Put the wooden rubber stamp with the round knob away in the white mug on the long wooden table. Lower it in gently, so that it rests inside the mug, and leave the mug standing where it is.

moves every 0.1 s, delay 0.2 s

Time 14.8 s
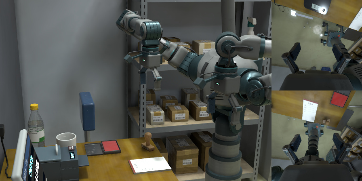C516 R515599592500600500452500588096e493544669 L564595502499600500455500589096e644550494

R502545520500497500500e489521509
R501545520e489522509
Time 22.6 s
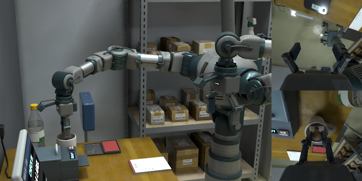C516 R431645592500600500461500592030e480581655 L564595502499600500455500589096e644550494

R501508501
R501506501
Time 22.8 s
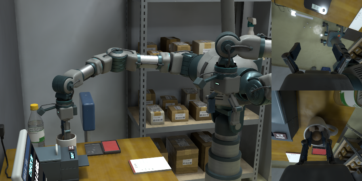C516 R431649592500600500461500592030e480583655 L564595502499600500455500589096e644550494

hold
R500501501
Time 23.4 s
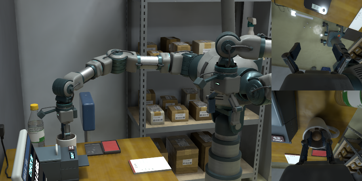C516 R431652592500600500461500592030e480585655 L564595502499600500455500589096e644550494

hold
hold
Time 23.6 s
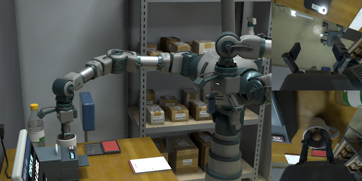C516 R431652592500600500461500592033e480585655 L564595502499600500455500589096e644550494

R501496502
R501488502
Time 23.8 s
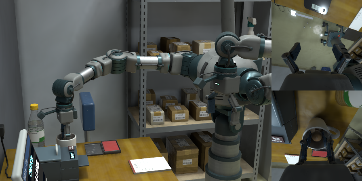C516 R431652592500600500461500592036e480585655 L564595502499600500455500589096e644550494

R501479502
R500470501
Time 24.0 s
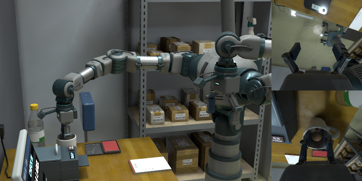C516 R431652592500600500461500592036e480585655 L564595502499600500455500589096e644550494

R501463502500500500540
R507457505500500500540e502478502
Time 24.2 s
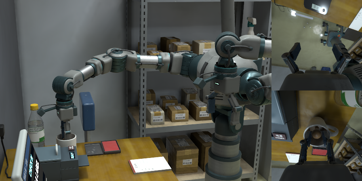C516 R431648592500600500461500592036e480583656 L564595502499600500455500589096e644550494

R514454509500500500540e503474512
R525463516500500500540e502476523
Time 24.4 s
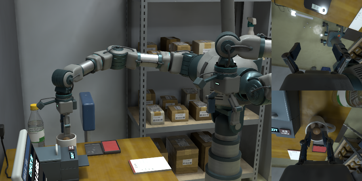C516 R431642592500600499461500592036e480579656 L564595502499600500455500589096e644550494

R533476521500500500536
R530488519
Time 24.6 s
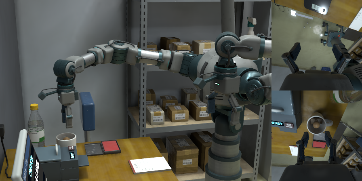C516 R434631594500600500461500592060e481573659 L564595502499600500455500589096e644549494

R520492513
R511497507
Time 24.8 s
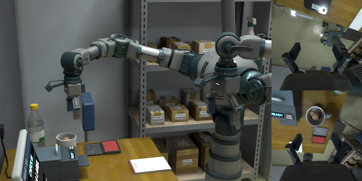C516 R441626598499600500461500592096e482568668 L564595502499600500455500589096e644549494

hold
hold
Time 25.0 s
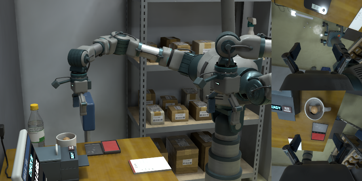C516 R445624601499600500461500592096e482567673 L564595502499600500455500589096e644549494

hold
hold
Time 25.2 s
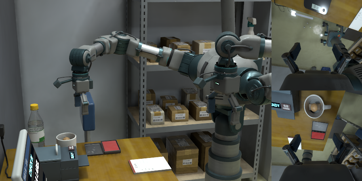C516 R446624601499600500461500592096e482567673 L564595502499600500455500589096e644549494

hold
hold
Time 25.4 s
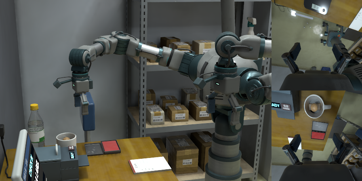C516 R446624601500600500461500592096e482567673 L564595502499600500455500589096e644549494

hold
hold
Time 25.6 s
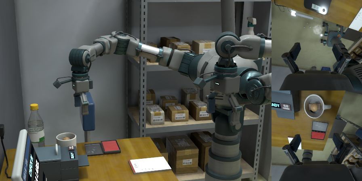C516 R446624601500600500461500592096e482567673 L564595502499600500455500589096e644549494

hold
hold
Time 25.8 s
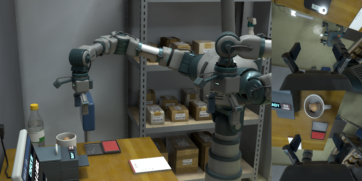C516 R446624601500600500461500592096e482567673 L564595502499600500455500589096e644549494

hold
hold
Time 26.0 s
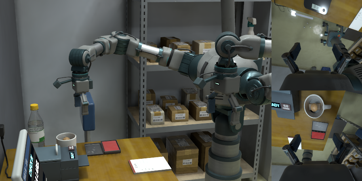C516 R446624601500600500461500592096e482567673 L564595502499600500455500589096e644549494

done
